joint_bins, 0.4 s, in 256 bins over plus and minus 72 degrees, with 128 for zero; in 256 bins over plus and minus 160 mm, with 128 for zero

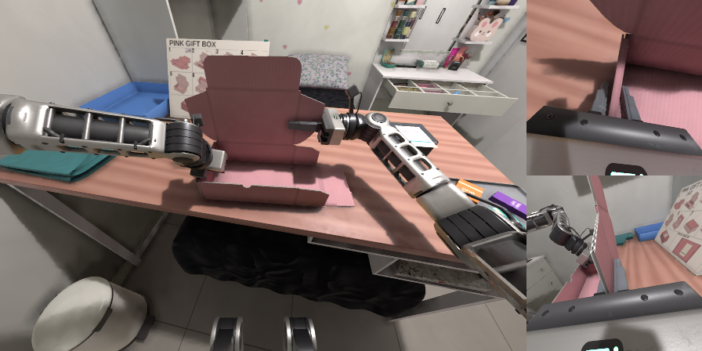R joints 48 30 -35 72 131 -67 -78, 546 -78 144, 9 100 1, 100 -9 1, 2. L joints 99 40 -114 115 52 -68 79, 500 152 27, 56 5 -82, -10 -99 -12, 22. Torso joints 359. Base. Head 0 46. Camera 119 0 384, 70 0 -72, 0 -100 0

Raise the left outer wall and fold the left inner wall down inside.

128 128 128 130 128 128 128 0 128 134 132 130 132 134 128 0 128 128 128 128 128 128
